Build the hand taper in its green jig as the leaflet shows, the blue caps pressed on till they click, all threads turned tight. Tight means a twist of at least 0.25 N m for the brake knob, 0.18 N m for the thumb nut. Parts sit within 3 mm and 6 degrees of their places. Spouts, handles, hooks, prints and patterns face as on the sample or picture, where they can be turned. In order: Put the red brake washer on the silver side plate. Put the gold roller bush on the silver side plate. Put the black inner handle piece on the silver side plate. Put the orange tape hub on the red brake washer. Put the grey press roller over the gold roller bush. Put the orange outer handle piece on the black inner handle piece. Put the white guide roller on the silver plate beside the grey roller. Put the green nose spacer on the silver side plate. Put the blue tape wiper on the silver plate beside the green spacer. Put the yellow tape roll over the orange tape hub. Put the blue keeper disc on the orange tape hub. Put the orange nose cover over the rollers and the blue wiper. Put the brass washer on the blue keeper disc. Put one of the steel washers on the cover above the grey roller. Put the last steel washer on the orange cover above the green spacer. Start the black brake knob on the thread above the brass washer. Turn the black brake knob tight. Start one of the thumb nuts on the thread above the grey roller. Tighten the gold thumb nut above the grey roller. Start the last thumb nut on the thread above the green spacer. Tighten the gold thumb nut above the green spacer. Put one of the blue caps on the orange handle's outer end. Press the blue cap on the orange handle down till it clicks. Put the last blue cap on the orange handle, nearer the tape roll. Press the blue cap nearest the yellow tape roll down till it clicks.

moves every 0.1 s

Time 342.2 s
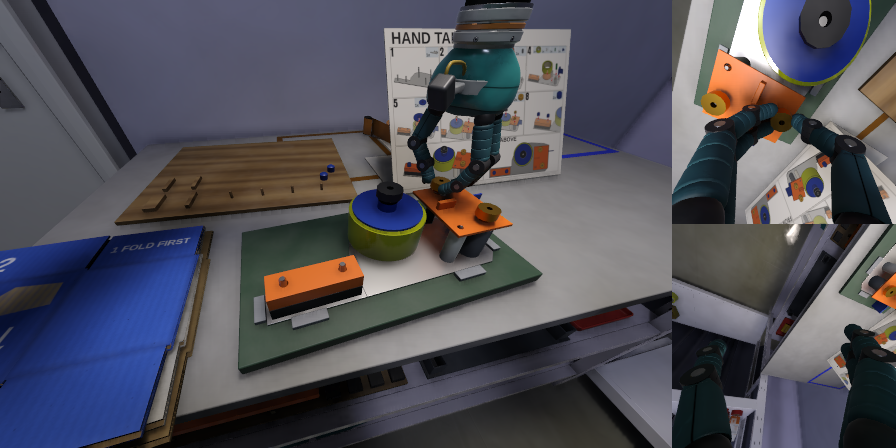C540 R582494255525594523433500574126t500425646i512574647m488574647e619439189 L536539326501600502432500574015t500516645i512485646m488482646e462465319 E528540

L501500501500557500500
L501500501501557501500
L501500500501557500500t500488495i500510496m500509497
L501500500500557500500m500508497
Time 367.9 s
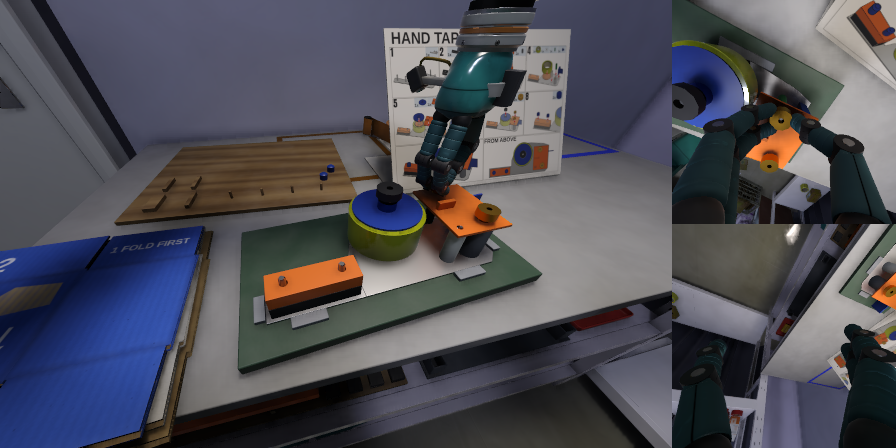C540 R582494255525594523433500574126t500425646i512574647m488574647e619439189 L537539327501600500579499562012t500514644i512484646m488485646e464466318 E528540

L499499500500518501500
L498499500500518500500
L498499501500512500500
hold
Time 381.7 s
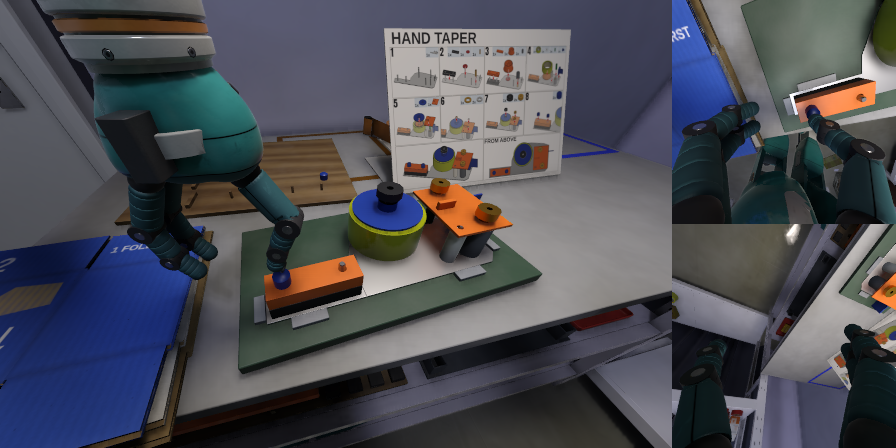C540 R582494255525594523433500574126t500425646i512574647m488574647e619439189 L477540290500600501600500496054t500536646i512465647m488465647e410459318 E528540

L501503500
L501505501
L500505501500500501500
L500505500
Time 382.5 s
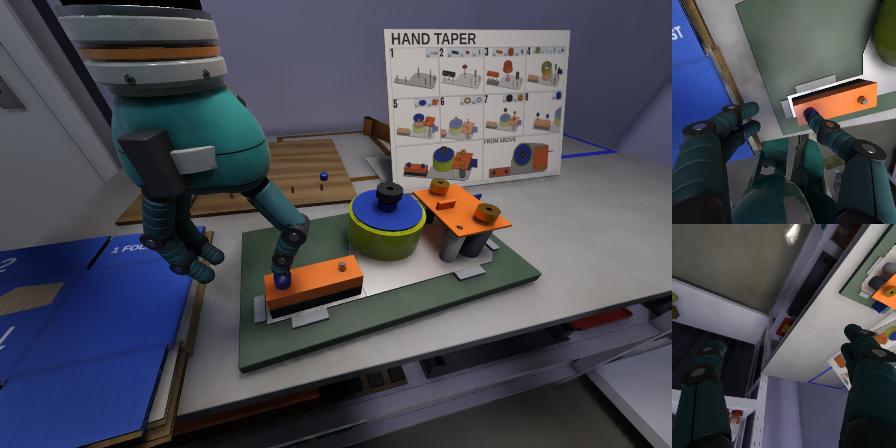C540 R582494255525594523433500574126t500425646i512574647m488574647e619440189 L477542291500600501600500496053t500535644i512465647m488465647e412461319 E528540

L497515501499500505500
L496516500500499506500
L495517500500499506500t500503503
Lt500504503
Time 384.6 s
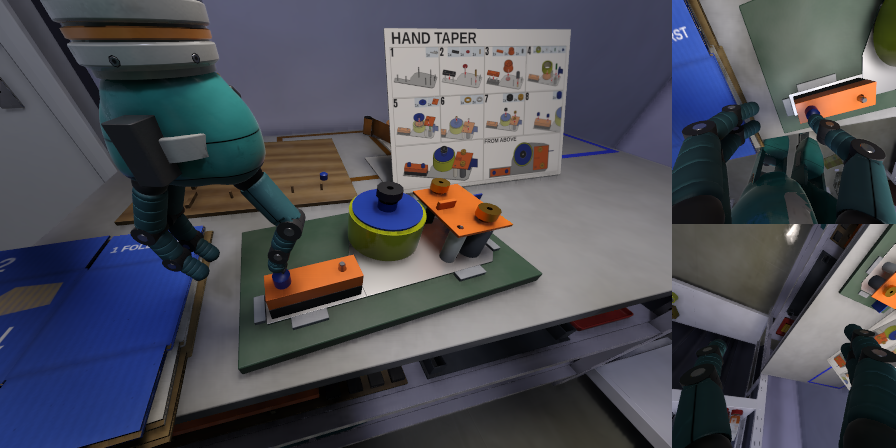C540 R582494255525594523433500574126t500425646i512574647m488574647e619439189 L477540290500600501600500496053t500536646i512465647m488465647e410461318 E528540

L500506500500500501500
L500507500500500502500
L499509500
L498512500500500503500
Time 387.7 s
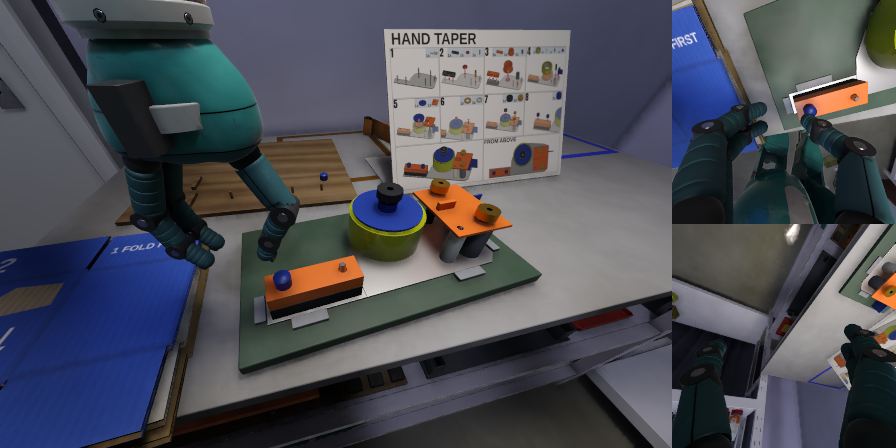C540 R585491249526594523433500574126t500425646i512574647m488574647e622437182 L480534285500600500600500496037t500528646i512473647m488474647e413454312 E528540

L509496540t500497500i500504500m500503500
L511503550t500496499i500504499m500503499
L512509556t500491497i500507498m500507498e505502503
L513510558t500498500i500502500m500502500
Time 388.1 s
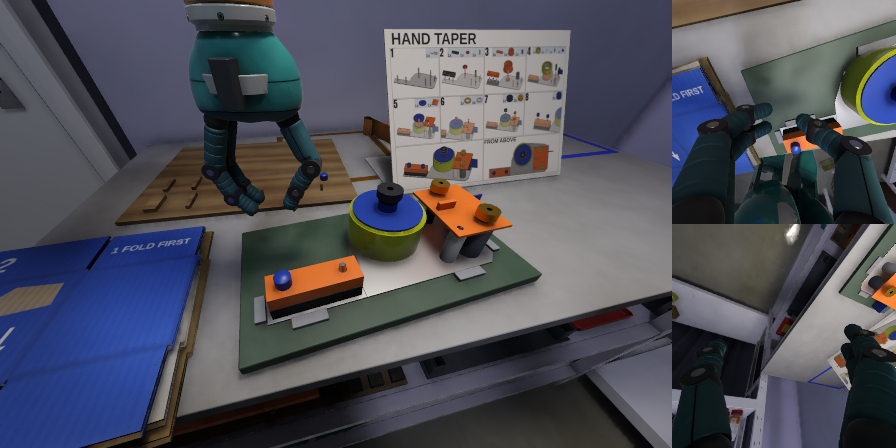C540 R585491249525594523433500574126t500425646i512574647m488574647e622437183 L484534307499600500600501496023t500520644i512480646m488480646e413454312 E528540

L513510559t500502501i500499501m500499501
L513510559501500499500
L512511559
L512511558i500499500
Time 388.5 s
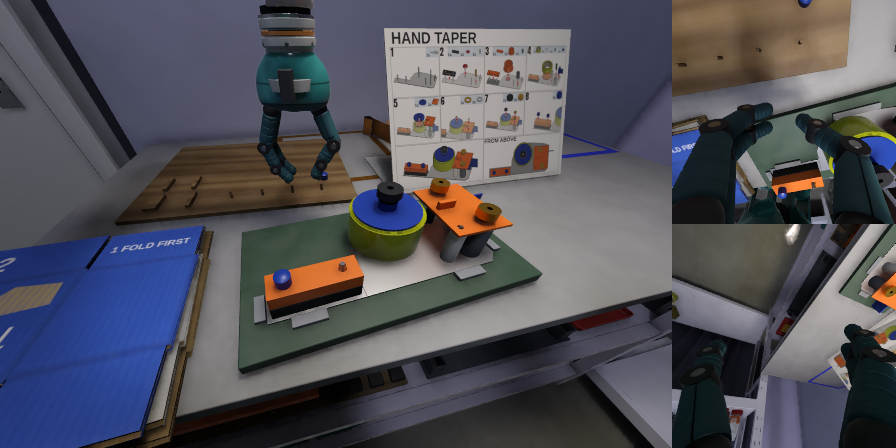C540 R582494255525594523433500574126t500425646i512574647m488574647e619439189 L486540335500600500600500496025t500522645i512480647m488480647e417461320 E528540

L512512558
L512512555
L511514546
L508515535
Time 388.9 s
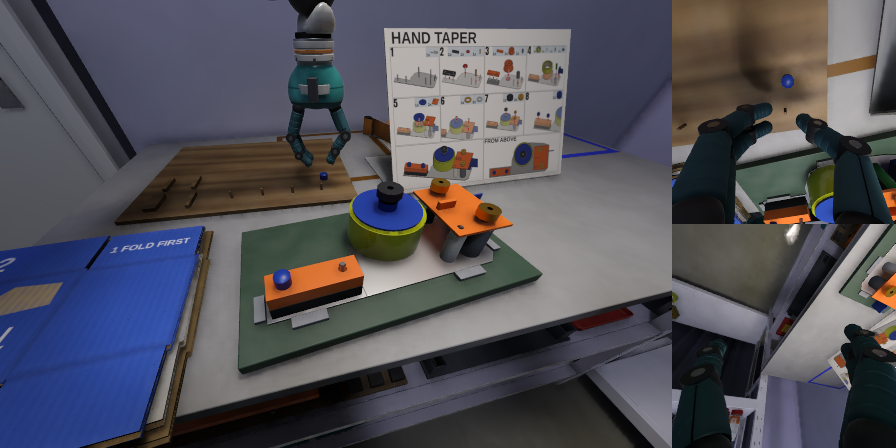C540 R582494255525594523433500574126t500425646i512574647m488574647e619439189 L491546361500600500600500496025t500522645i512479647m488479647e430468322 E528540

L504515521
L502512509
L501508502
hold
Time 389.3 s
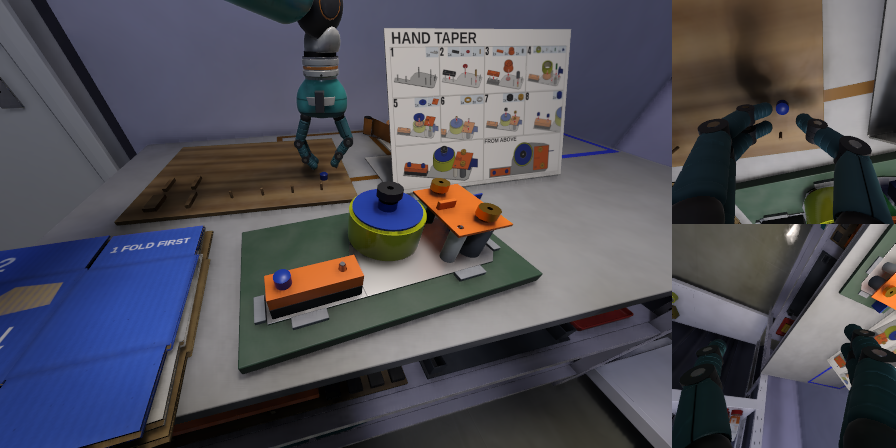C540 R582494255525594523433500574126t500425646i512574647m488574647e619439189 L492550367500600500600500496025t500522645i512479647m488479647e436471322 E528540

hold
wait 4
L500501500
hold
hold
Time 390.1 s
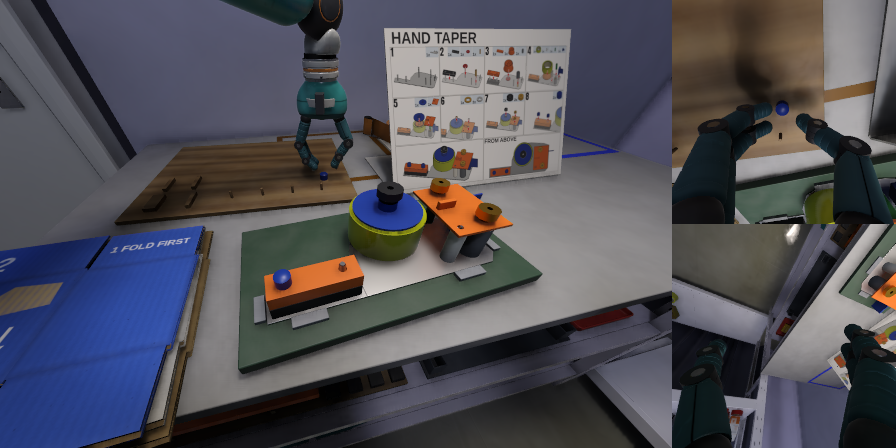C540 R582494255525594523433500574126t500425646i512574647m488574647e619439189 L492551367500600501600500496025t500522645i512479647m488479647e436472322 E528540

hold
L500507501
L500513502
L500515501
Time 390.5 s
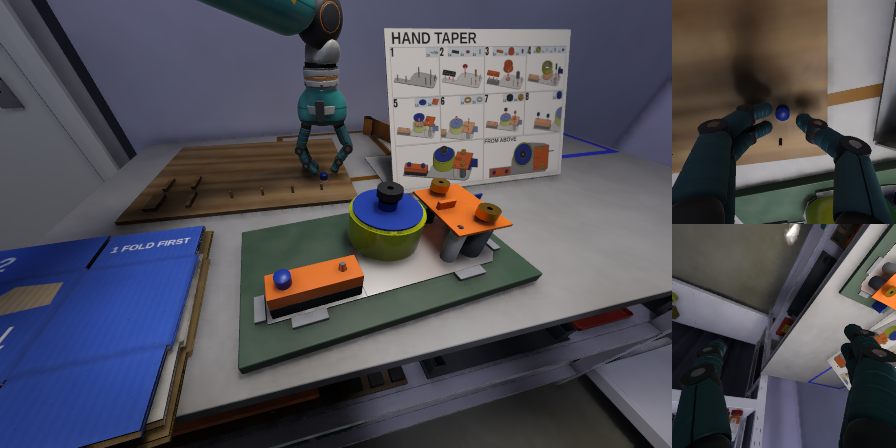C540 R582494255525594523433500574126t500425646i512574647m488574647e619439189 L492554367499600500600501496025t500522645i512479647m488479647e437473322 E528540

L501512501
L501508500
hold
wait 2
Lt500495500i500505500m500505500
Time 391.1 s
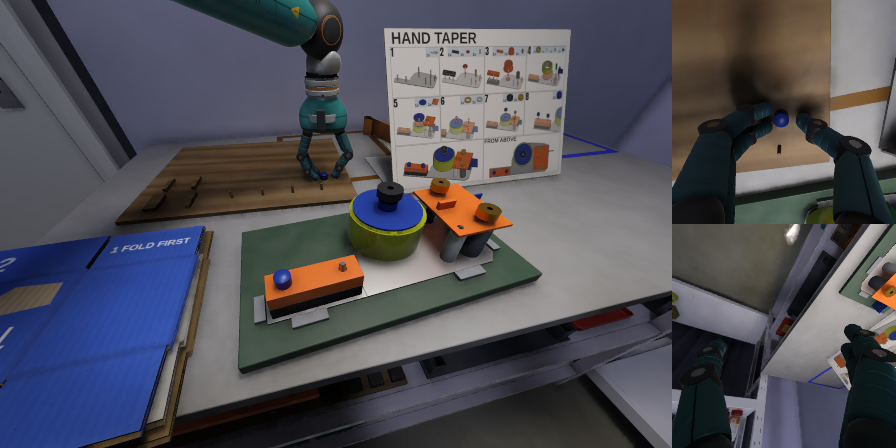C540 R582494255525594523433500574126t500425646i512574647m488574647e619439189 L492557367500600500600501496025t500522645i512479647m488479647e438475322 E528540

hold
Lt500495500i500506500m500505500
Lt500495500i500506500m500505500
Lt500495500i500506500m500505500
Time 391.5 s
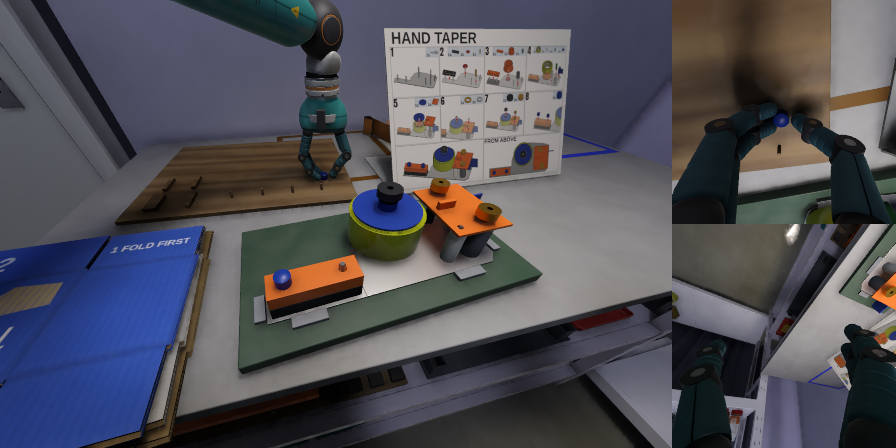C540 R582494255525594523433500574126t500425646i512574647m488574647e619439189 L492557367500600500600501496014t500516645i512485647m488485647e438475322 E528540

Lt500495500i500506500m500506500
Lt500499500i500501500m500501500
Lt500496498i500503498m500503498
Lt500493496i500505497m500505497
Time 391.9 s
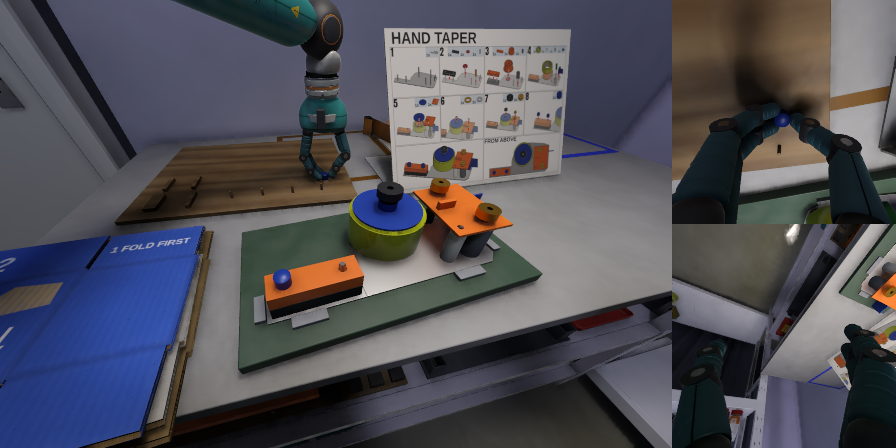C540 R582494255525594523433500574126t500425646i512574647m488574647e619439189 L492557367500600500600501496010t500514646i512488647m488487647e438475322 E528540

Lt500493497
L500498500i500505498m500505498
L500493500
L500485500
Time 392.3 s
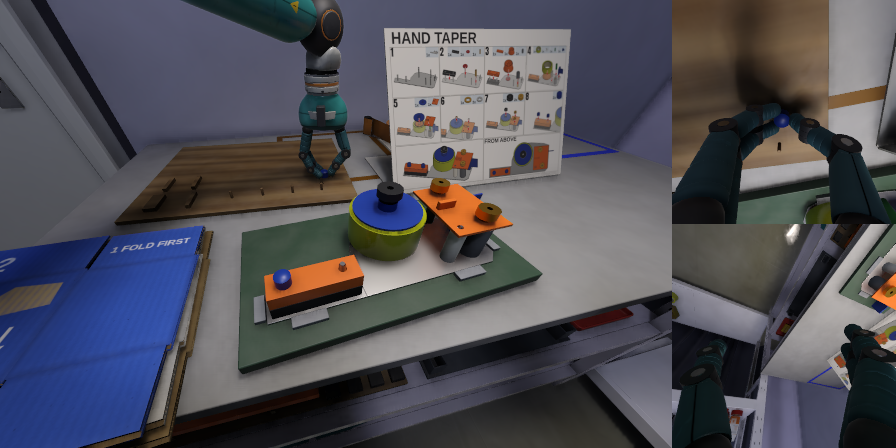C540 R582494255525594523433500574126t500425646i512574647m488574647e619439189 L492555367499600501600501496008t500514645i512488646m488488646e437475322 E528540

L499477500
L500472496e493480501
L501470490500501500500
L503473478500503500500
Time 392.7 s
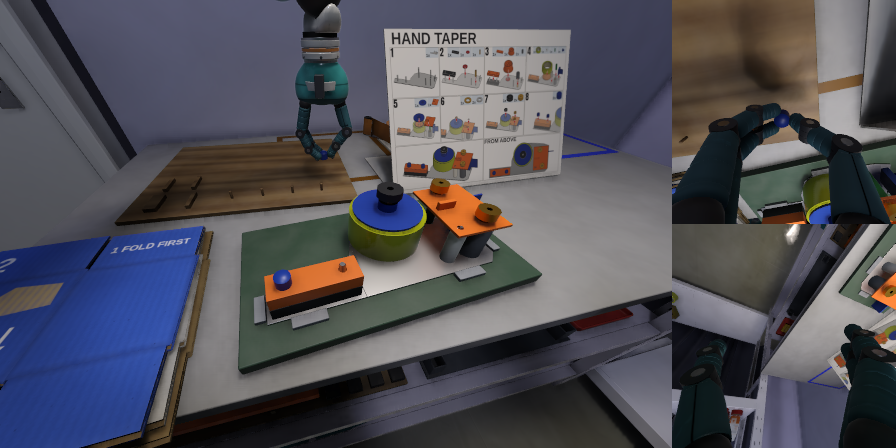C540 R582494255525594523433500574126t500425646i512574647m488574647e619439189 L493544366500600501600500495008t500514645i512488646m488488646e434467322 E528540

L504480462499505500500
L506484451499507500500
L506487445499508500500
L507488443499508500500
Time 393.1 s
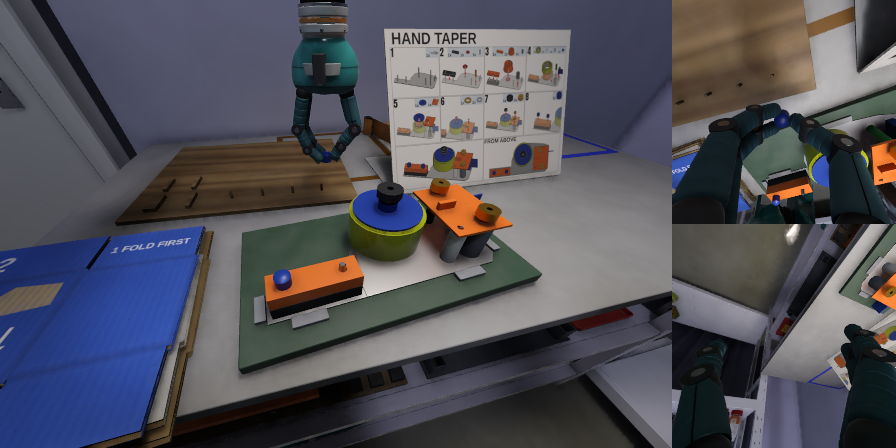C540 R582494255525594523433500574126t500425646i512574647m488574647e619440189 L496536343500600501599500484008t500514645i512488646m488488646e426461322 E528540

L507489442500508500500
L507489442500508501500
L507489441499508501500
L507489442499508500500
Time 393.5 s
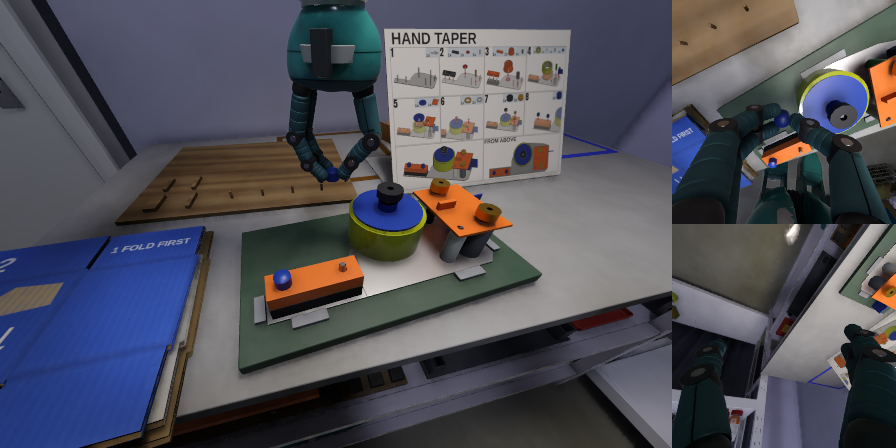C540 R582494255525594523433500574126t500425646i512574647m488574647e619440189 L499532321500600501597500474008t500513645i512488646m488488646e426457321 E528540

L507490443499508500500e513492501
L506494447499507500500e518494501
L506501453499506501500
L504512467499505501500
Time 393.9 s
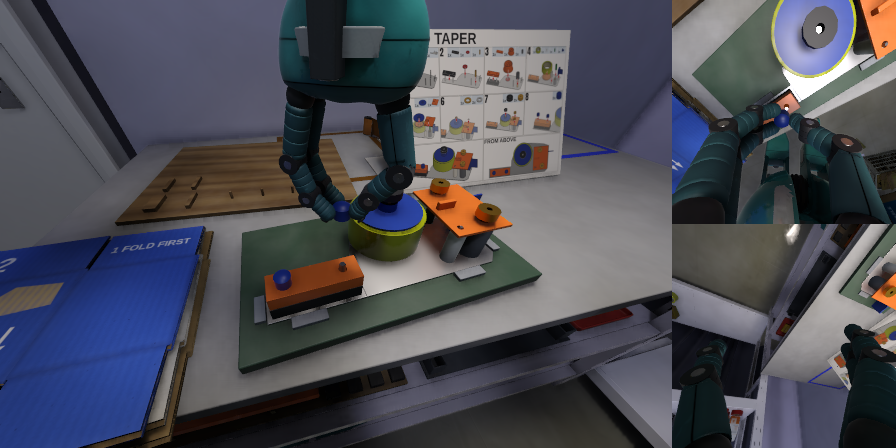C540 R582494255525594523433500574126t500425646i512574647m488574647e619440189 L502530296500600501593501463008t500513645i512488646m488488646e433455322 E528540

L502523485
L500526497
L500520501
L500511501
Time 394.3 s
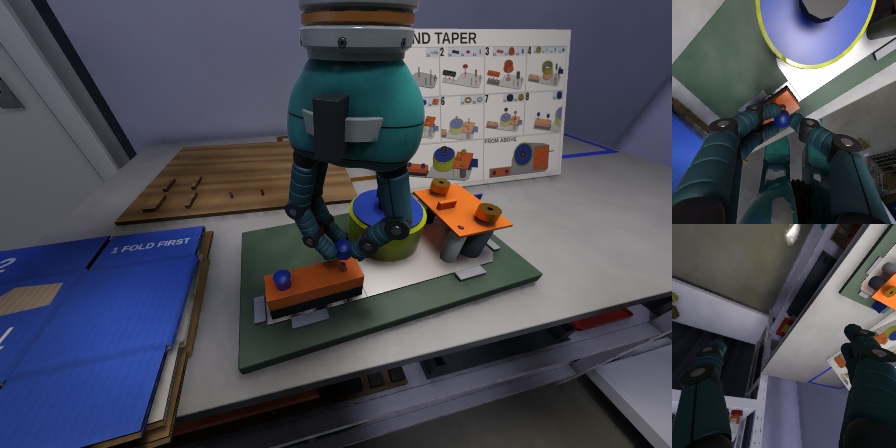C540 R582494255525594523433500574126t500425646i512574647m488574647e619439189 L502539294499600500593501462008t500513645i512488646m488488646e436461322 E528540

L500505500
hold
hold
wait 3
L501498500
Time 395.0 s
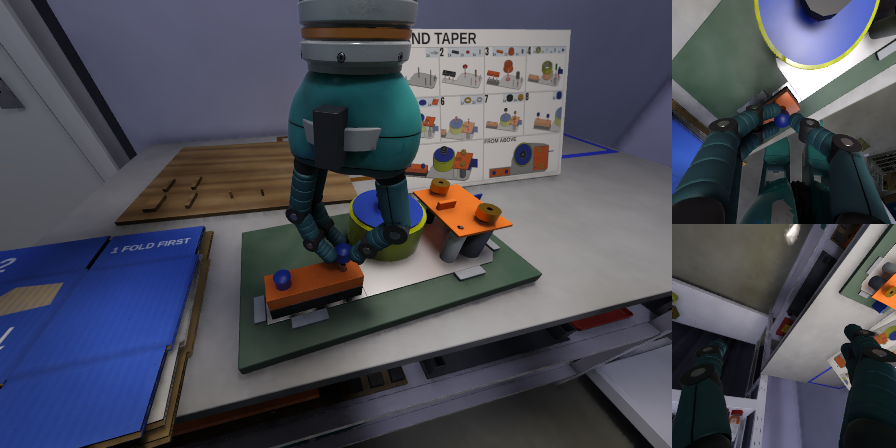C540 R582494255525594523433500574126t500425646i512574647m488574647e619439189 L502540294499600500592501462008t500513645i512488646m488488646e436462322 E528540

hold
hold
hold
L500502500
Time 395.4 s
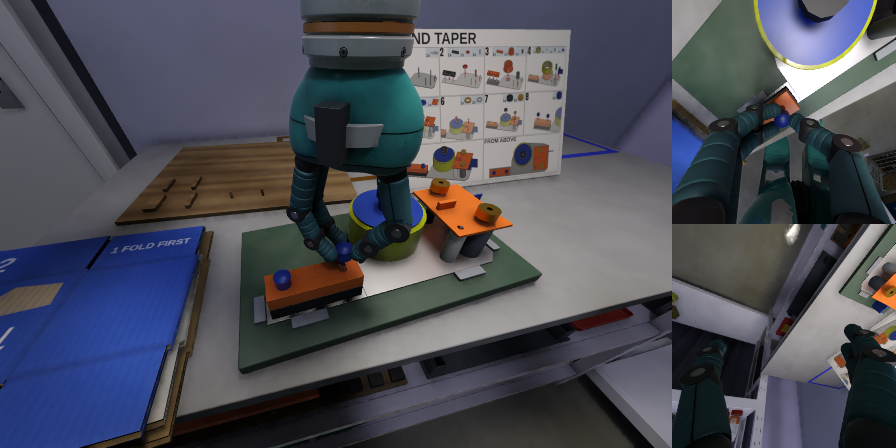C540 R582494255525594523433500574126t500425646i512574647m488574647e619439189 L502540294499600500592501462008t500513645i512488646m488488646e436462322 E528540

L499505500
L499506500501500499500
L499506500
L500506500
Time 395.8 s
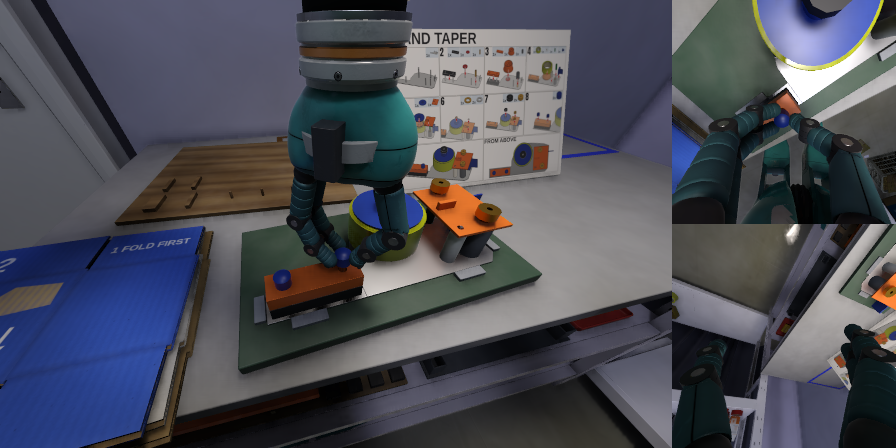C540 R582494255525594523433500574126t500425646i512574647m488574647e619439189 L502542294500600501592500462008t500513645i512488646m488488646e436463322 E528540

L500505500
L500504500
L500504501
L500504501
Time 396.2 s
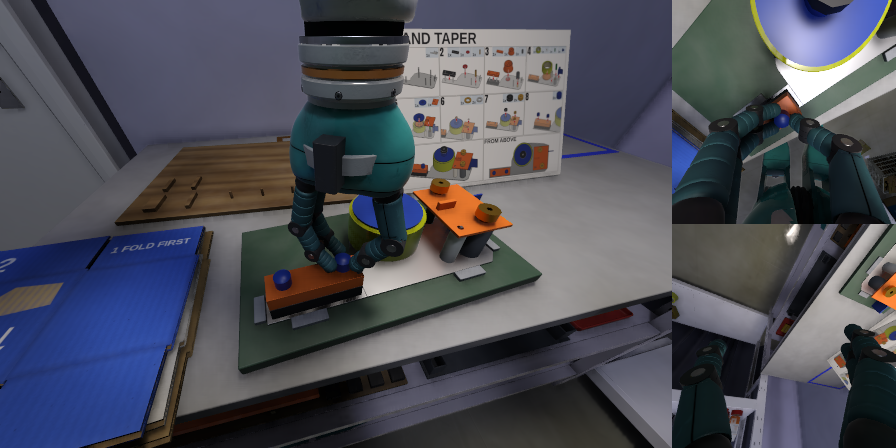C540 R582494255525594523433500574126t500425646i512574647m488574647e619439189 L502544294500600501592500462008t500513645i512488646m488488646e436465322 E528540

L500504500
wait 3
Lt500497499i500502499m500502499
Lt500499500i500501500m500501500
Lt500502500i500498500m500499500
Lt500503500i500497500m500497500
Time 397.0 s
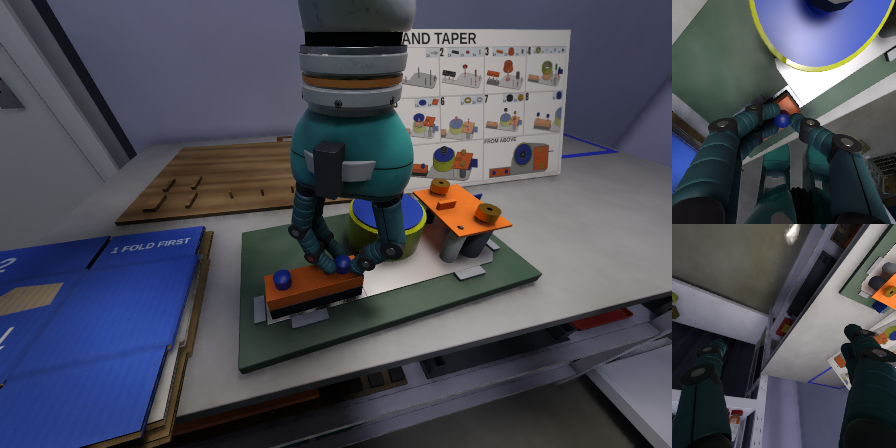C540 R582494255525594523433500574126t500425646i512574647m488574647e619440189 L502545294500600501592500462009t500514645i512488647m488487646e436465322 E528540

Lt500504500i500496500m500496500
Lt500508500i500491500m500491500
Lt500515500i500484500m500484500
Lt500517500i500482500m500482500
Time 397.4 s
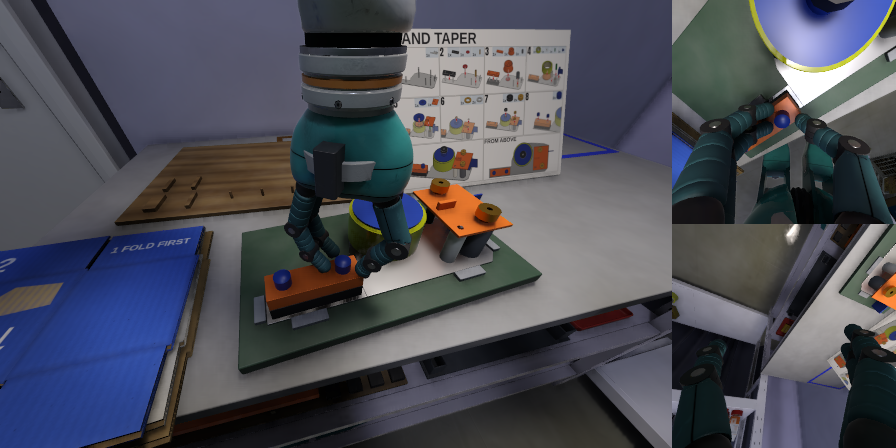C540 R582494255525594523433500574126t500425646i512574647m488574647e619439189 L502545294500600501592500462028t500524645i512479647m488478647e436465322 E528540

Lm500487500
hold
hold
hold
L500499500
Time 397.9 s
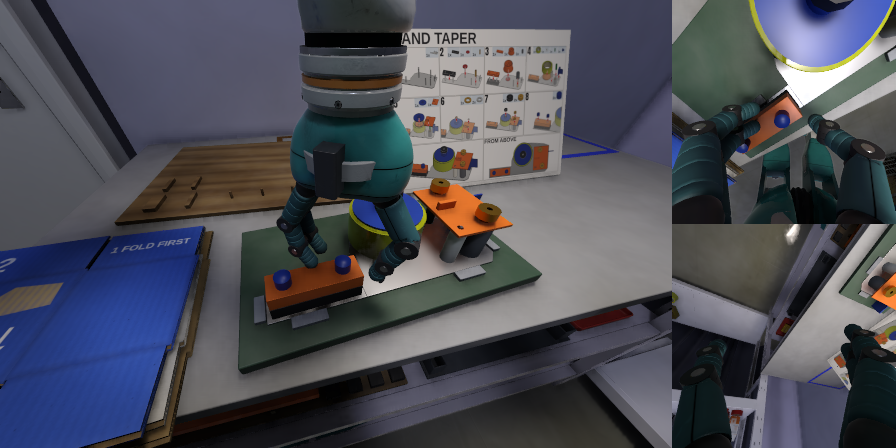C540 R582494255525594523433500574126t500425646i512574647m488574647e619439189 L502545294500600501592500462053t500536645i512466647m488465646e436465322 E528540

L500498500
L499494501
L498487501
L492486503
